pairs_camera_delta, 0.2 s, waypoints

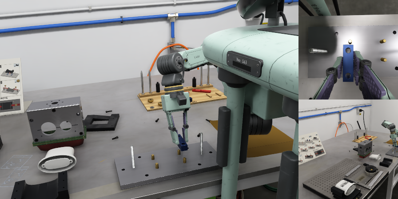R 103 126 895, 14 99 3, -97 14 -18, 22. Base. Camera 516, -6 -94 -35

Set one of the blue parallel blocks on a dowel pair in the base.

position x=+1 y=+15 z=-23 rotation rx=-0.7 ry=-1.2 rz=-0.4 grip=-10 | base forward=+0 left=+0 turn_left=+0.0
